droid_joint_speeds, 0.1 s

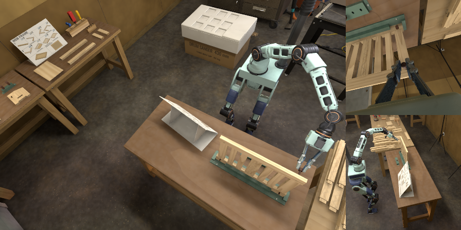R joints -54 49 -12 63 -36 42 71, 650 469 308, 71 0 -70, 0 100 0, 17. Torso joints 364. Base. Camera 1233 221 1353, -40 -39 -83, -57 81 -11

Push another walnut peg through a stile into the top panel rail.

[0.05, 0.04, 0.02, -0.09, 0.02, 0.01, -0.06, 1.00, 0.000, 0.000, 0.000, 0.00]
